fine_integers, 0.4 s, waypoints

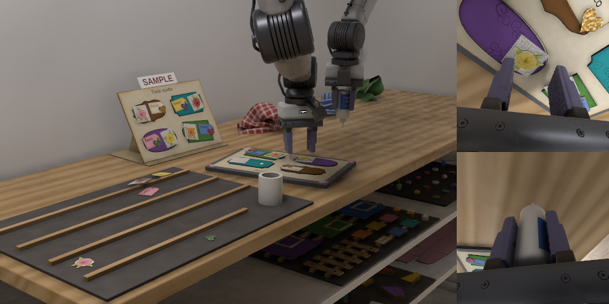R 93 -334 109, 0 0 -100, -92 -39 0, 31. L 93 -115 45, -3 2 -100, 72 70 -1, 42. Base. Camera -656 1204 441, 57 -78 -26, -81 -59 0
9304,-33443,10914,26203,-17330,-15,3114,9263,-11506,4452,-12068,-28584,-34,4223,0,0,0

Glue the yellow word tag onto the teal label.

9314,-33398,10921,26201,-17330,2,2797,17784,397,7155,-8352,-29306,204,4223,-5,15,0
